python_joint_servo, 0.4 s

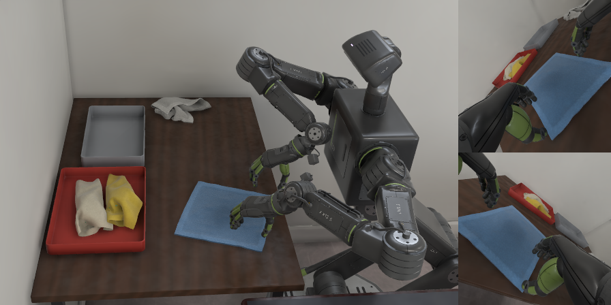R joints 112 2 -101 137 -111 102 -38, 302 9 868, 13 0 -99, 98 -13 13, 60, tips 15 9 124, 21 84 125, 4 84 125, -13 84 122, -28 87 109. L joints 118 78 -118 139 71 -46 34, 377 199 870, 8 -9 -99, -82 57 -12, 60, tips 15 -10 125, 21 -84 125, 4 -84 125, -13 -85 122, -28 -87 110. Torso joints 286. Base. Camera 633 1393 1935, -12 -82 -56, -99 11 6
right.servo_j([1.958, 0.032, -1.767, 2.397, -1.929, 1.773, -0.658])
right.gripper.move(0.060)
right.move_thumb(0.015, 0.009, 0.124)
right.move_index(0.021, 0.084, 0.125)
right.move_middle(0.004, 0.084, 0.125)
right.move_ring(-0.013, 0.084, 0.122)
right.move_little(-0.028, 0.087, 0.109)
left.servo_j([2.064, 1.365, -2.068, 2.422, 1.246, -0.801, 0.599])
left.gripper.move(0.060)
left.move_thumb(0.015, -0.010, 0.125)
left.move_index(0.021, -0.084, 0.125)
left.move_middle(0.004, -0.084, 0.125)
left.move_ring(-0.013, -0.085, 0.122)
left.move_little(-0.028, -0.087, 0.110)
torso.move(0.286)
base.move(0.000, 0.000, 0.000)

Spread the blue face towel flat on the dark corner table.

right.servo_j([1.983, 0.213, -1.749, 2.346, -1.936, 1.676, -0.861])
right.gripper.move(0.065)
right.move_thumb(0.015, 0.007, 0.124)
right.move_index(0.021, 0.086, 0.125)
right.move_middle(0.004, 0.086, 0.125)
right.move_ring(-0.013, 0.088, 0.122)
right.move_little(-0.028, 0.090, 0.109)
left.servo_j([2.068, 1.194, -2.009, 2.267, 1.363, -0.823, 0.628])
left.gripper.move(0.066)
left.move_thumb(0.015, -0.006, 0.125)
left.move_index(0.021, -0.087, 0.125)
left.move_middle(0.004, -0.088, 0.125)
left.move_ring(-0.013, -0.087, 0.122)
left.move_little(-0.028, -0.090, 0.108)
